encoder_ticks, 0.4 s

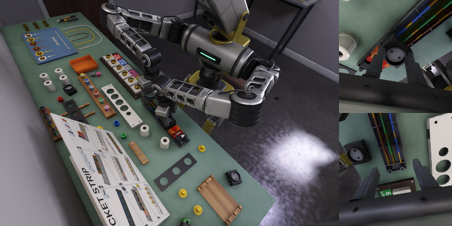R joints 106 46 -104 133 96 -81 8, 310 -140 98, 0 0 -100, 98 -22 0, 62. L joints 103 7 -108 100 107 -81 18, 338 -2 65, -12 15 -98, -94 -34 6, 38. Torso joints 390. Base. Camera 720 251 696, -51 -34 -79, -64 76 9
3250,2568,869,3556,3145,1126,2134,62,3217,2131,822,3191,3266,1124,2249,38,390,0,0,2048

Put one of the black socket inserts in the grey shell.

3250,2567,868,3556,3145,1126,2134,62,3207,2127,823,3169,3281,1110,2229,32,390,0,0,2048
